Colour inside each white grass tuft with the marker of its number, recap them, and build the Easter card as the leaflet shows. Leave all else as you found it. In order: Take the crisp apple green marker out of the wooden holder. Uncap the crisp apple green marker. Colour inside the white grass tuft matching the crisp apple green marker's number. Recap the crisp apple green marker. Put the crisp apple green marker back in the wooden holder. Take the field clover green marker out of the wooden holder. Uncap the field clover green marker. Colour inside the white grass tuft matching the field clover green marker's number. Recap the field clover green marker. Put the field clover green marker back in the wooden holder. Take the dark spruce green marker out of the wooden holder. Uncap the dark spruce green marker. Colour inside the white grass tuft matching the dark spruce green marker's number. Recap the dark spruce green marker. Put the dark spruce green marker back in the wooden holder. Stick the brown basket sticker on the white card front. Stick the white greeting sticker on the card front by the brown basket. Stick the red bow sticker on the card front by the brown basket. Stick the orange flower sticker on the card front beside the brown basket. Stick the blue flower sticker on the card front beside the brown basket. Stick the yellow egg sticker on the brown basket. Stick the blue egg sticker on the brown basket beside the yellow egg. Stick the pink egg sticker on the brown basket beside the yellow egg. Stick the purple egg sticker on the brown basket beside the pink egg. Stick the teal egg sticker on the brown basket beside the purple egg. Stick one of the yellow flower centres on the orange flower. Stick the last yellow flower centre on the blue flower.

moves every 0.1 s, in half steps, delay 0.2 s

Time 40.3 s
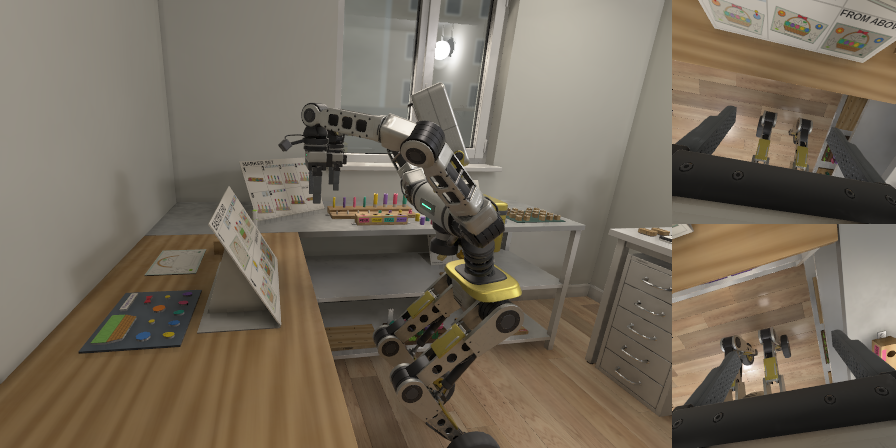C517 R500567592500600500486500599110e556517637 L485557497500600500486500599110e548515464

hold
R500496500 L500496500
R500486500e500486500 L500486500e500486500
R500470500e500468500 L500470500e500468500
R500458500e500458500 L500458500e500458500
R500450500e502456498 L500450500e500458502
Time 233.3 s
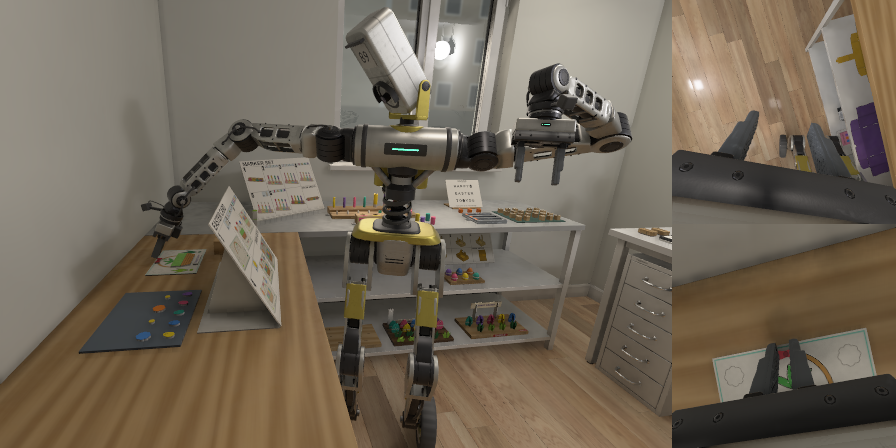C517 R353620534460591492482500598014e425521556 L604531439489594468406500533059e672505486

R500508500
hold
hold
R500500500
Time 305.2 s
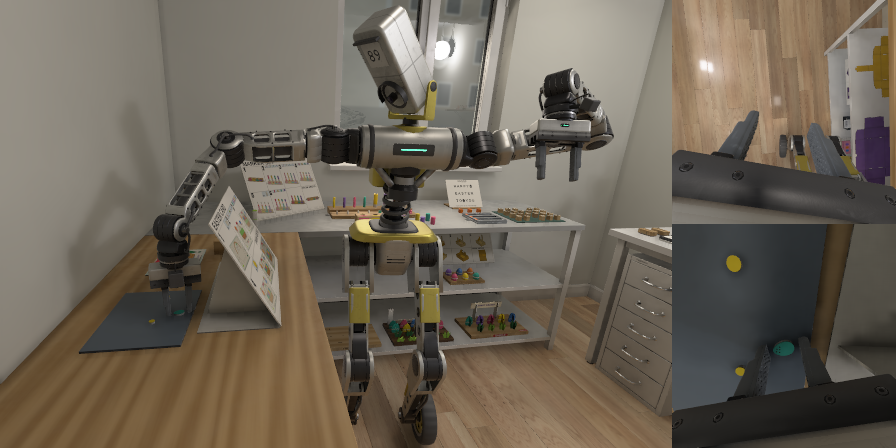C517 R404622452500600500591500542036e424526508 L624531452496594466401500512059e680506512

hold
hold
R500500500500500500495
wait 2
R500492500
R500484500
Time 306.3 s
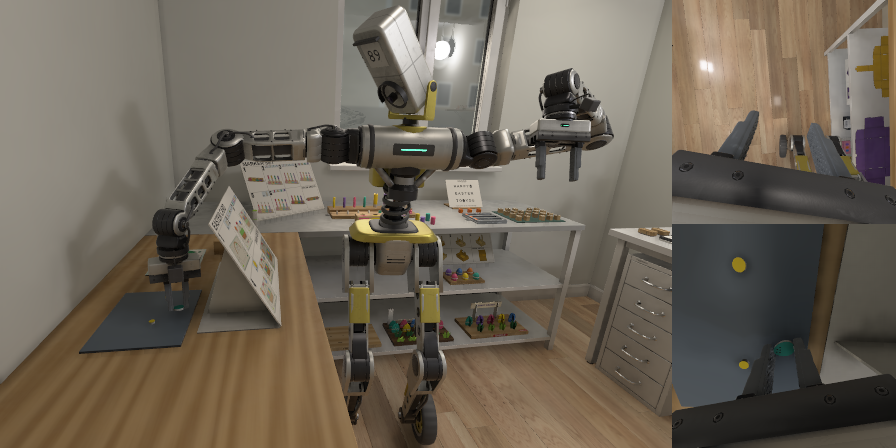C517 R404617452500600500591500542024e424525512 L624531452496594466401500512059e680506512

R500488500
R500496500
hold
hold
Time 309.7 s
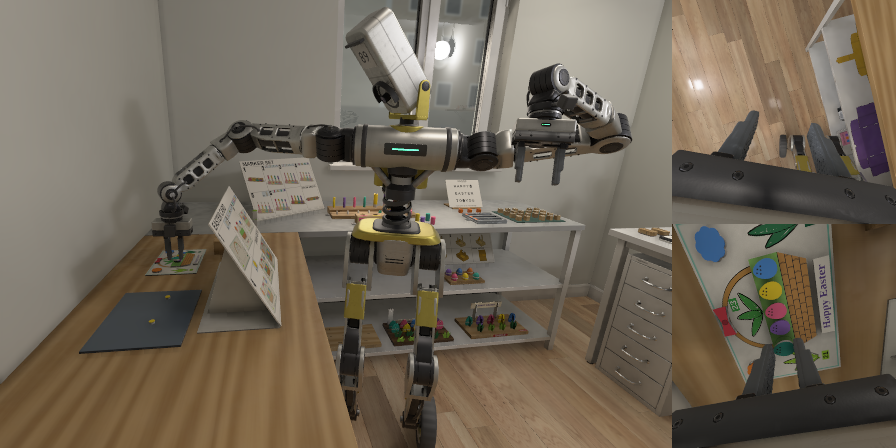C517 R373617526500600500598500517024e424520555 L605531439489594468406500533059e672506485

R501514498
R501516498
R501514498
R500508500
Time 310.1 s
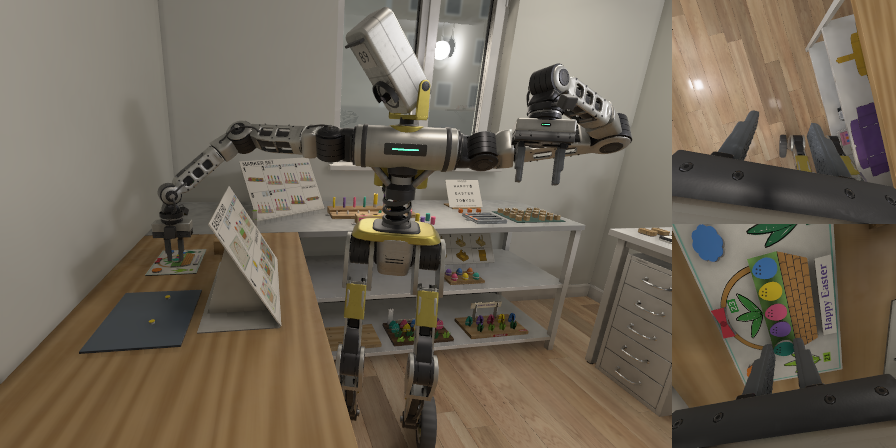C517 R373620526500600500598500517024e424521553 L605531439489594468406500533059e672506485

R500504500
R500502500500500500510
R500500500500500500508
hold
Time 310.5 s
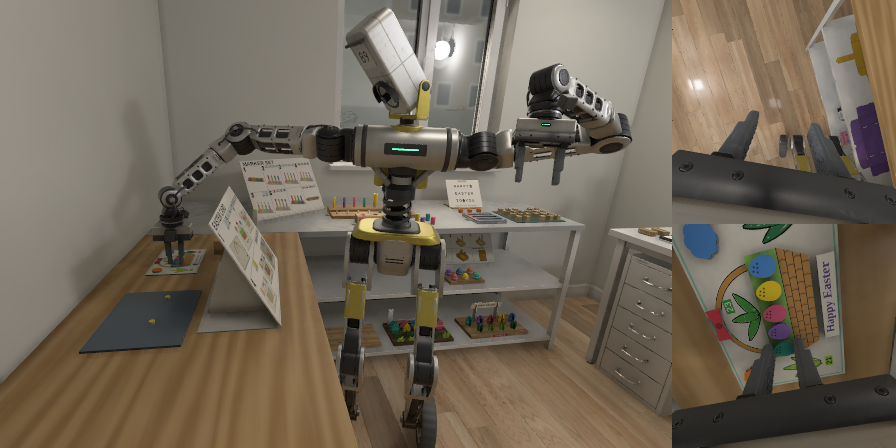C517 R373621526500600500598500517024e423522552 L605531439489594468406500533059e672506485

hold
R500498500
R500486500e503498514
R500474500e504498523
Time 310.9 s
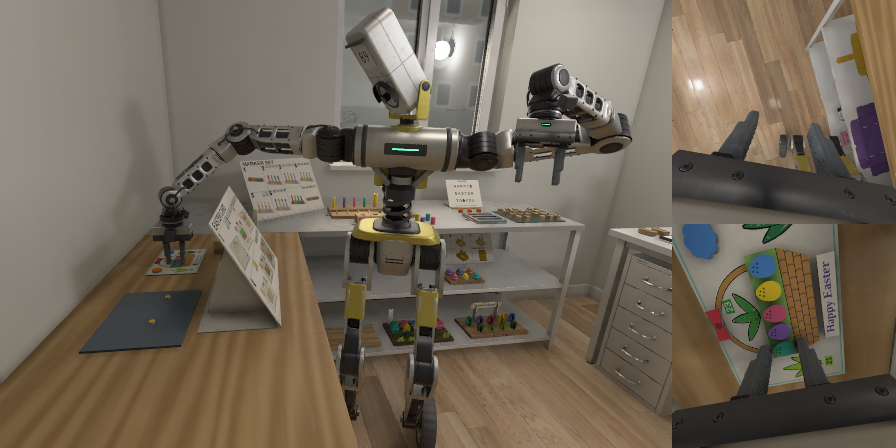C517 R373621526500600500598500517032e423522552 L604531439489594468406500533059e672506485

R500480500
R500492500
hold
hold
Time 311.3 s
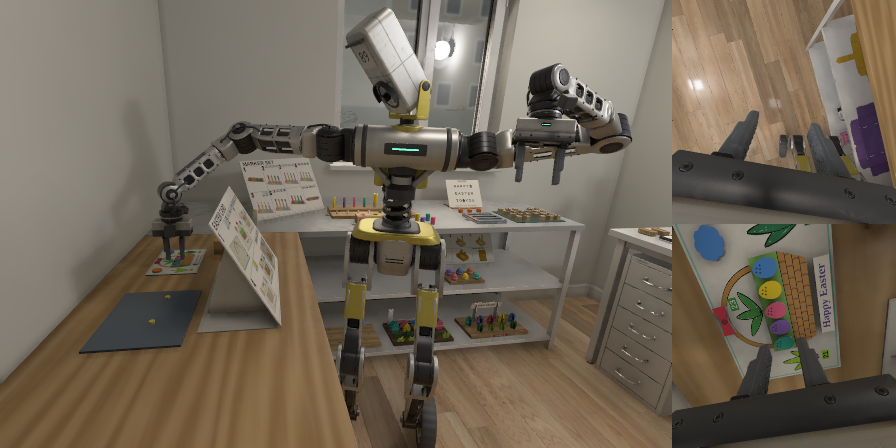C517 R373617526500600500598500517032e424521555 L604531439489594468406500533059e672506485

R500500500500500500475
hold
hold
hold
R500502500
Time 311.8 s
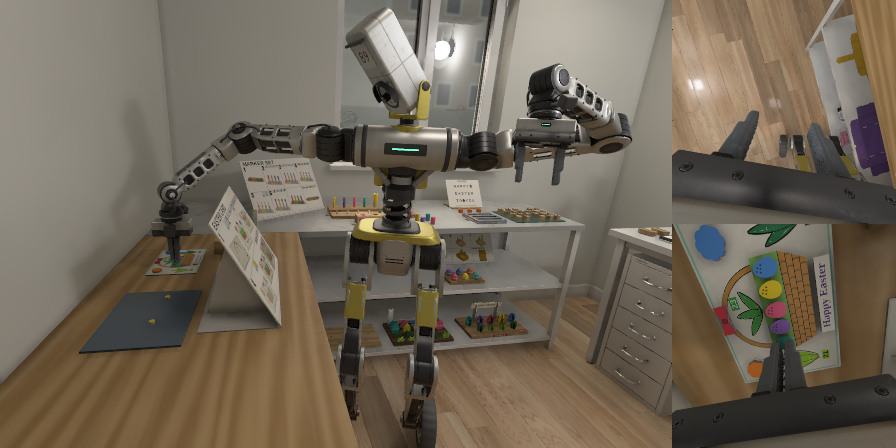C517 R373617526500600500598500517004e424521555 L604531439489594468406500533059e672506485

R500512500
R500520500
R500518500
R500514500
R500508500
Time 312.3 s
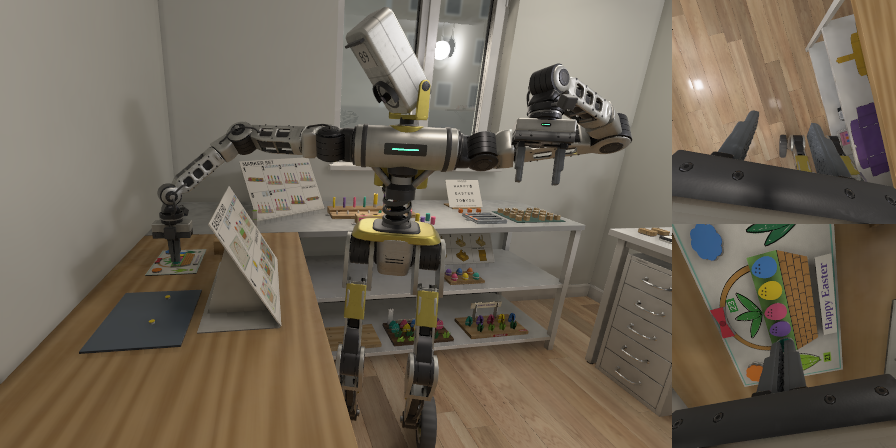C517 R373620526500600500598500517004e424522553 L604531439489594468406500533059e672506485

R500508500
hold
hold
R500500500
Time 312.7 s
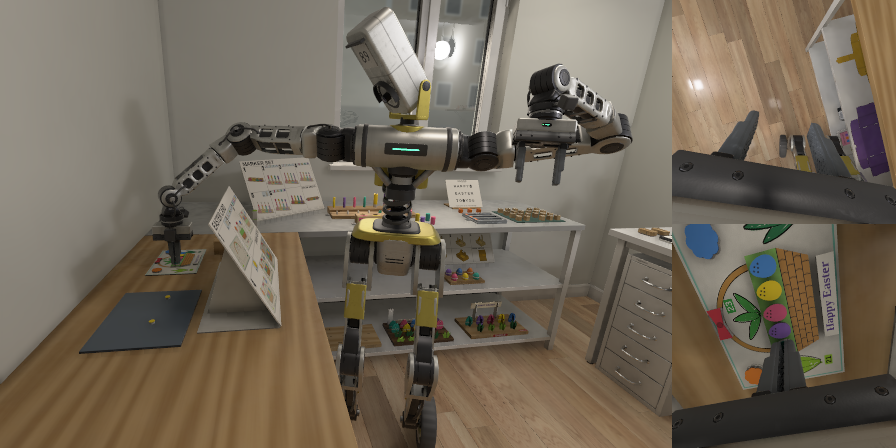C517 R373621526500600500598500517004e424522553 L605531439488594468406500533059e672506485

R500492500
R499484497
R500478494499500497509
R499474476497500492500
R497472454494502489516
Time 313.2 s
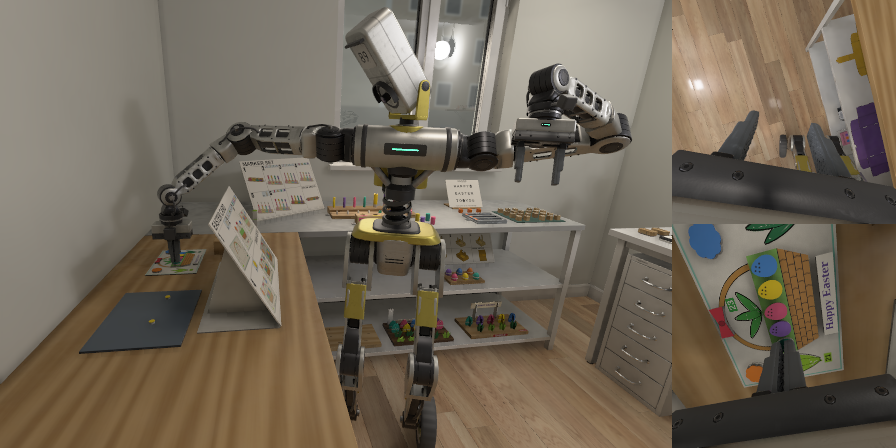C517 R373618526500600500598500517004e424522554 L605531439489594468406500533059e672506485

R497478428491502485500
R497486410491502484500
R499496400493502486500
R502504399493502491500
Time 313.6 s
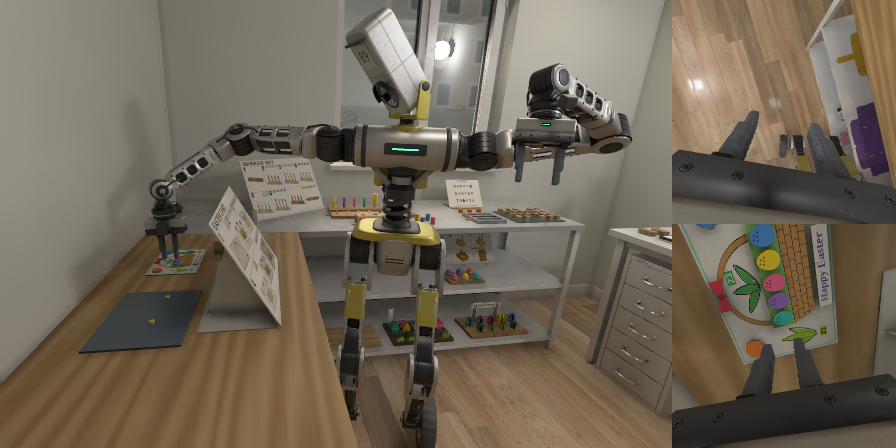C517 R372613514509599495598492517025e422524545 L605531439489594468406500533059e672506485

R506508399493502495500
R511510399494502498500
R513510399494502500500
R516508401493500501500
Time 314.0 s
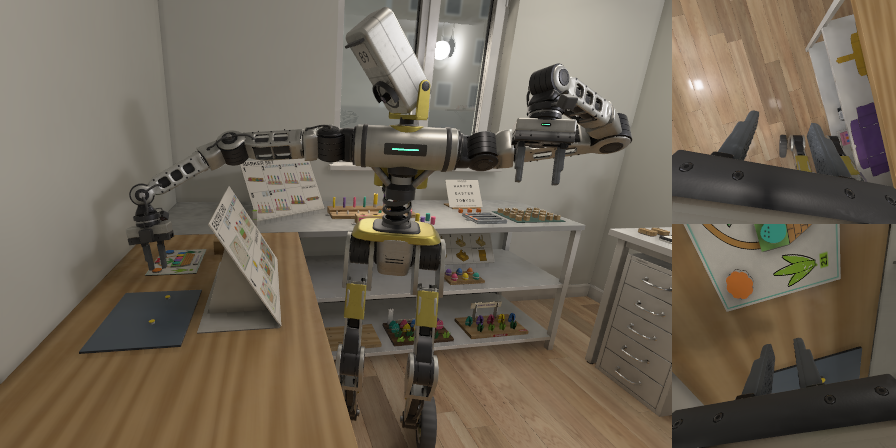C517 R373614492516598490598486516025e422530527 L604531439489594468406500533059e672506485

R522506403492500503500
R524502402491502505500e511500452
R530500404491502507500
R536500405491502507500
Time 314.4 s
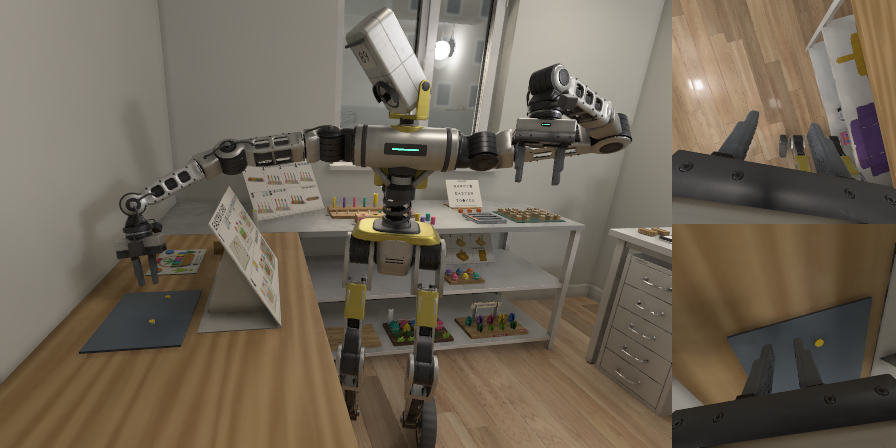C517 R377616471514598485598488516025e424533515 L604531439489594468406500533059e672506485

R545500410488502508500
R551500417485500509500
R547504433486500507500
R541508447487500506500
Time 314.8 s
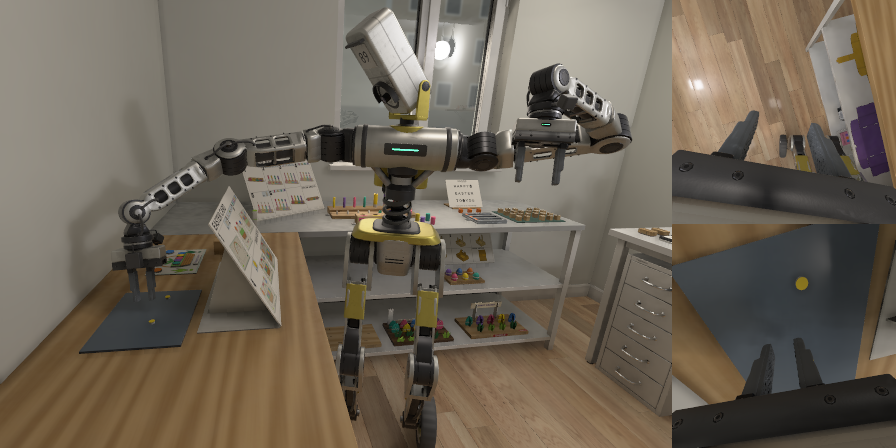C517 R385616450508597477599495515025e425530511 L604531439489594468406500533059e672506485

R526510467
R512510487
R503508497
hold
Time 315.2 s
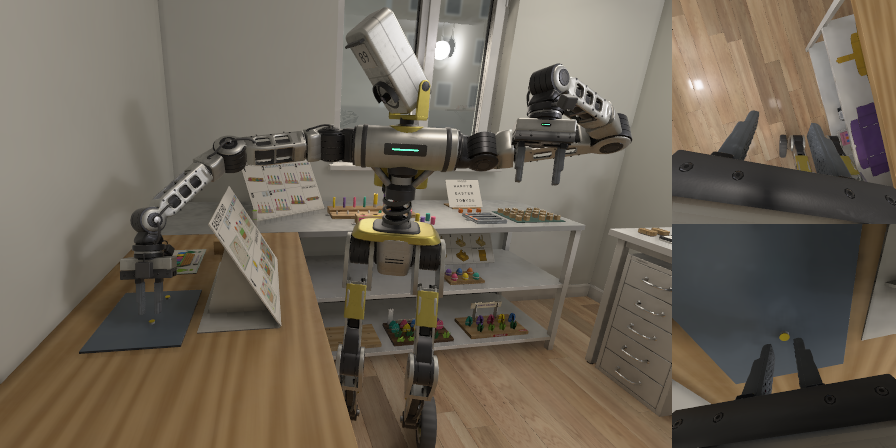C517 R393617441505595470599500515025e425531510 L605531439489594468406500533059e672506485

R500500500499500502500
hold
hold
R500504500
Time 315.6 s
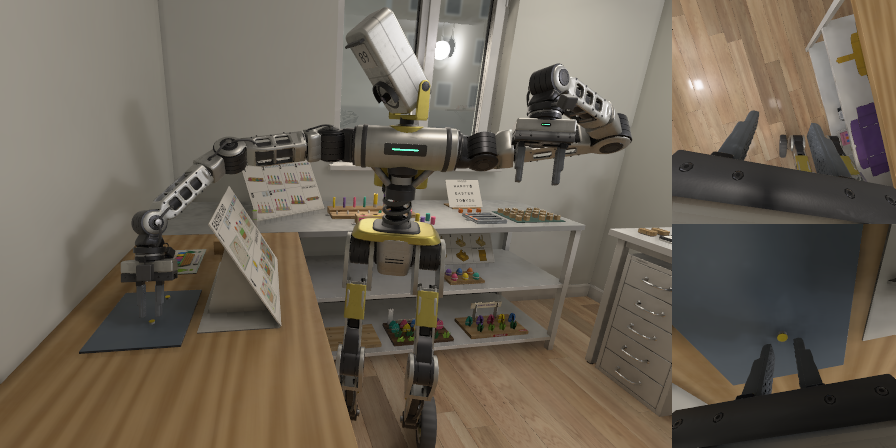C517 R393618440504595470599500515025e425531510 L604531439489594468406500533059e672506485

R500510500
R500516500
R500518500
R500512500
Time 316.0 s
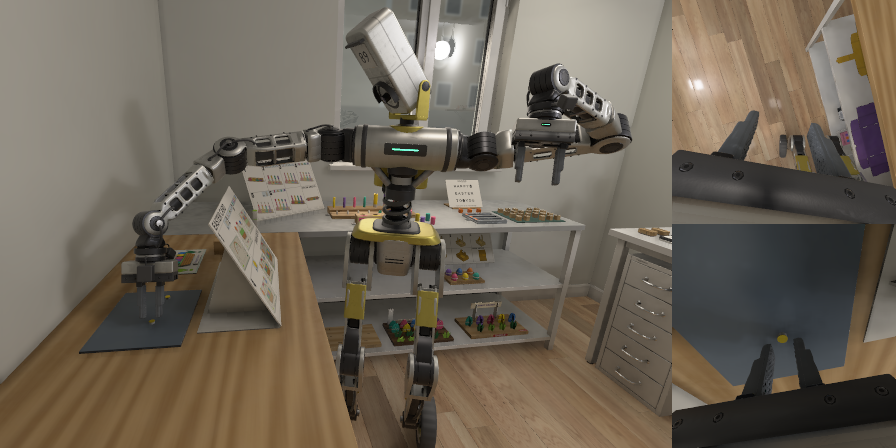C517 R393619441504595470599500515025e425532509 L605531439489594468406500533059e672506485

R500508500
hold
hold
R500500500500500500485
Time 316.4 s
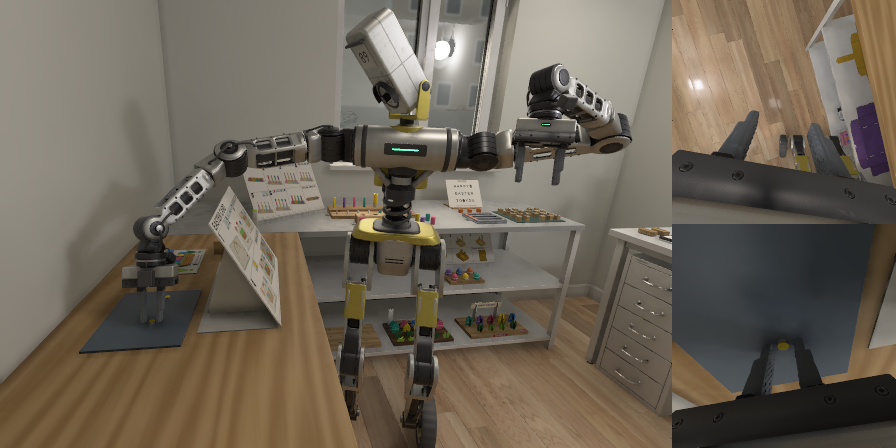C517 R393622441504595470599500515025e426533508 L605531439489594468406500533059e672506485

hold
hold
R500500500500500500497
hold
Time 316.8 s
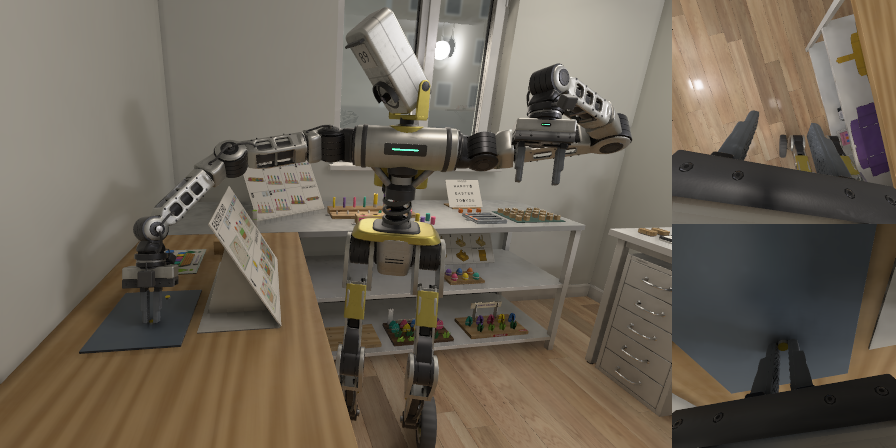C517 R393622441504595470599500516012e426533508 L605531439489594468406500533059e672506485

R500500500500500500497
R500500500500500500497
R500500500500500500497
R500500500500502500497
R500500500500502500497
R500500500500500500497
R500498500500498500497
R497492501500500500497
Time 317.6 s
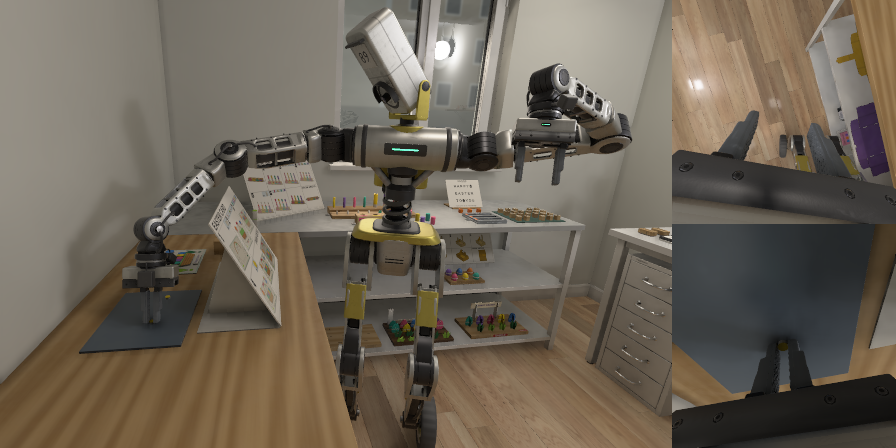C517 R393622441504595470599500515012e426533508 L605531439489594468406500533059e672506485

R495482502500500500497
R484470507501500498497
R472460515
R453458531501500498500
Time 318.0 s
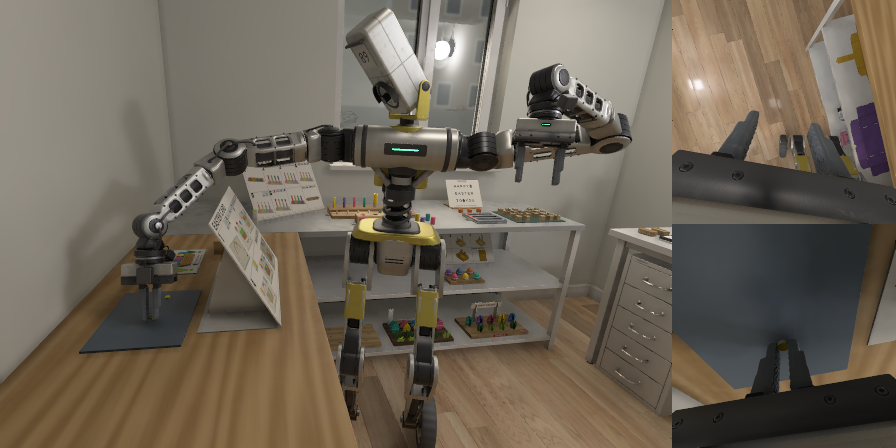C517 R391618441505595470599500515012e425531510 L605531439489594468406500533059e672506485

R440464547501500496497
R440472562502500494497
R446478575504500495500
R453484585501500496500
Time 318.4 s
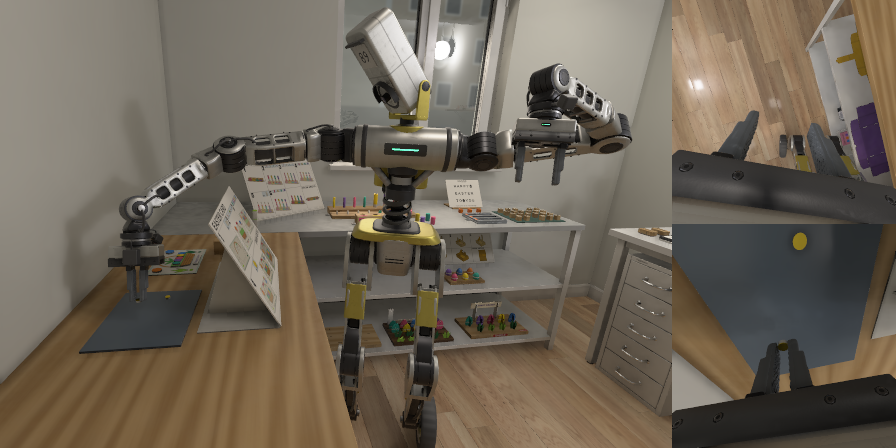C517 R380610451507595471599497515012e424530513 L604531439489594468406500533059e672506485

R458488589501498496497
R463492591502498494497
R467496592
R473500595500500496500
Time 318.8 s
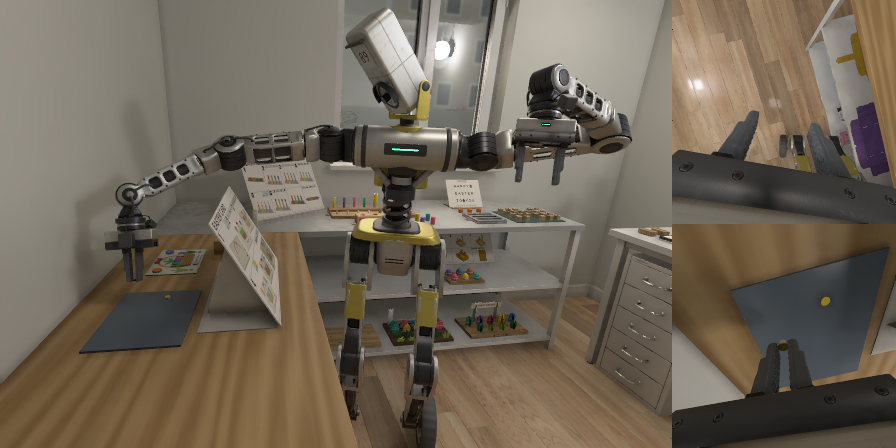C517 R371607470511595472599494516012e422530521 L604531439489594468406500533059e672506485

R475502595500500496497
R479508595
R481512596499498502500
R483518595498498506497
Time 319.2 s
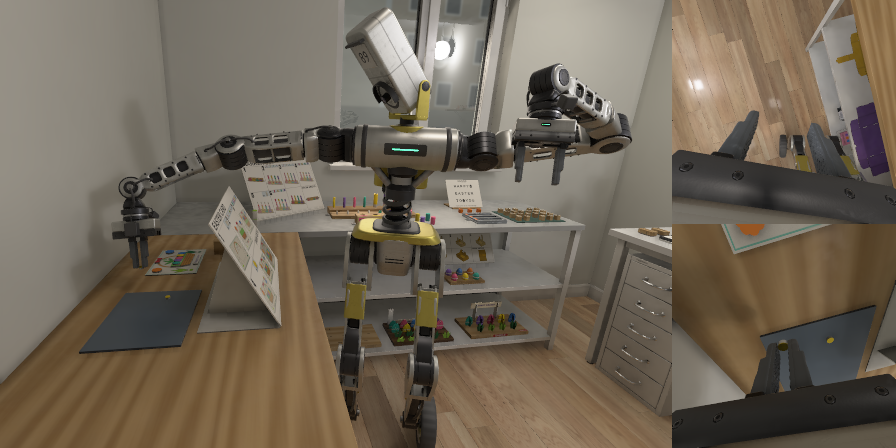C517 R365608490513595472598491516012e421531529 L604531439489594468406500533059e672506485

R488524590497500507497
R494530575497500507500
R498532559498500510497
R498528536
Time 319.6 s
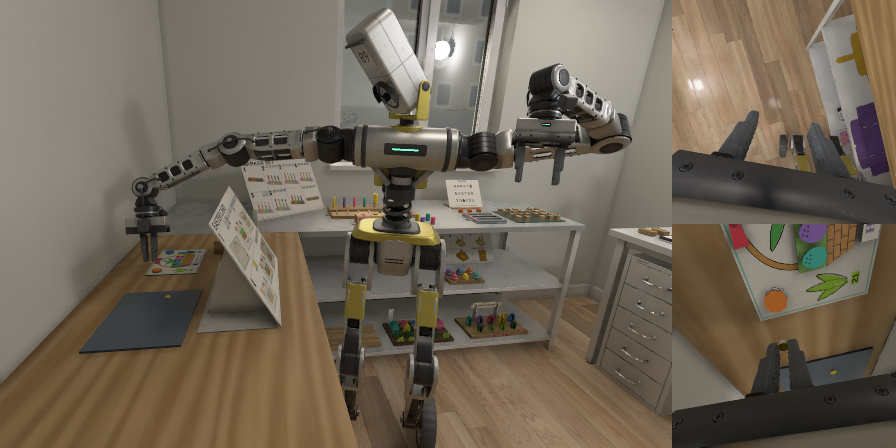C517 R363613509509595470598496517012e421529538 L605531439489594468406500533059e672506485

R500518517500500504497
R501510503
R499502502500500500500
hold
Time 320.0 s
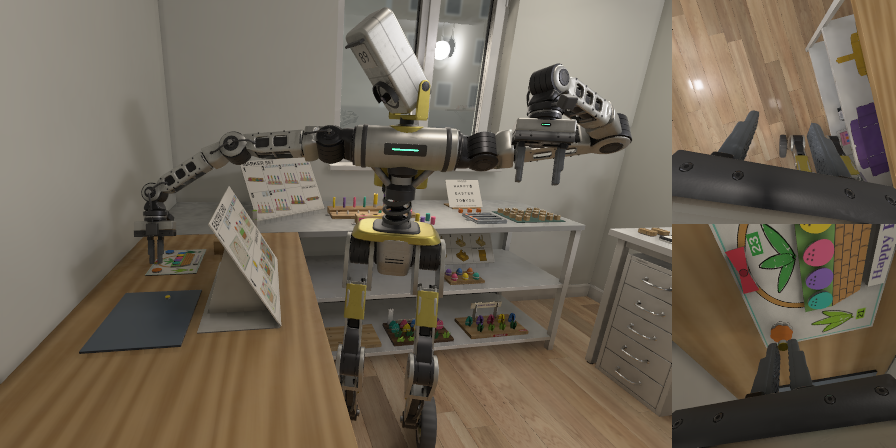C517 R363617514505595470599500517012e422528540 L604531439489594468406500533059e672506485

hold
R501506498
R501510498
R500514500
